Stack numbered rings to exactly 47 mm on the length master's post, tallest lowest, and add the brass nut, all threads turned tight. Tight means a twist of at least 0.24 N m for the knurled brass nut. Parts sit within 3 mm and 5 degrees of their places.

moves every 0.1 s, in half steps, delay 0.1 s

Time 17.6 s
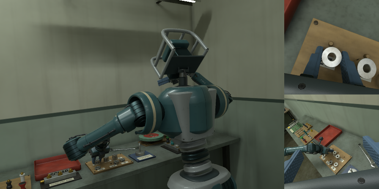C504 R525507595406533504510516598110e631540594 L420622566466582546580500560033e424567468

L502434501500510500500
L507418503500520500500
L527414509500524500500
L548424515500526500500
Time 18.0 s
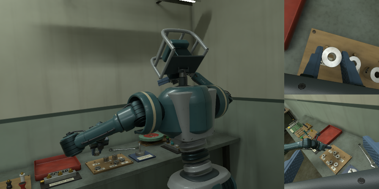C504 R525507595406533504510516598110e631540594 L423606566472582549587500550033e421561467

L572450521499526502500
L592478527500524500500e502502541
L601492531500522500500
L599498530500518500500
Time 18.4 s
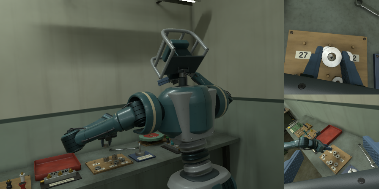C504 R525507595406533504510516598110e631540594 L441598572481582554594501533033e421561475

L599502530500518500500
L597500529500518500500
L599500530500518500500
L597500529500518500500
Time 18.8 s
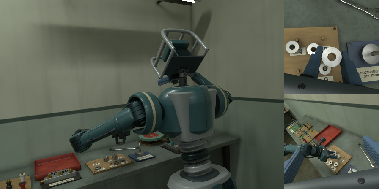C504 R525507595406533504510516598110e631540594 L463599579488582556598501520033e426566489

L593500527500516500500
L584500525500514500500
L571500519500514500500
L557498514501512498500e522500537
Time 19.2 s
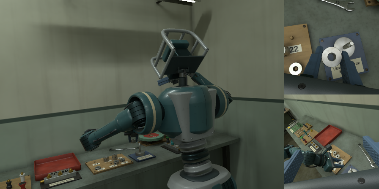C504 R525507595406533504510516598110e631540594 L482599584494582556600501509033e433569501

L541498511501508498500
L525500508500504500500
L513500504
hold
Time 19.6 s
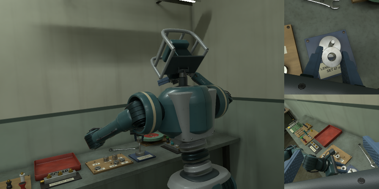C504 R525507595406533504510516598110e631540594 L488599586497582557600501505033e436569506

hold
hold
L498502517
L499506535
L499508539
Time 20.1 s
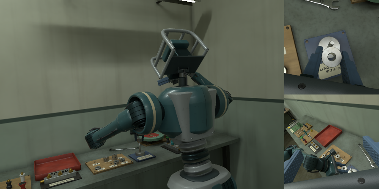C504 R525507594406533504510516598110e631540594 L488599589497582557600500505033e437569508

L497512534
L498516519
L499520506
L499526502
